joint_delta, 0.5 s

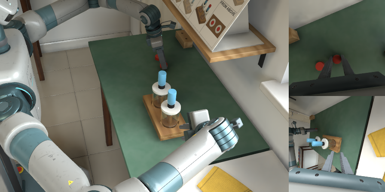R joints 103 68 -93 90 -44 81 -158, 580 -344 944, 0 71 -71, 1 -71 -71, 26. L joints 95 38 -90 99 82 -81 47, 693 186 824, 27 -7 -96, -25 -97 0, 34. Torso joints 518. Base. Camera 251 -992 1720, 21 72 -66, 96 -27 1

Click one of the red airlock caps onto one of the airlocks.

L549478529540544446546489 B500500500
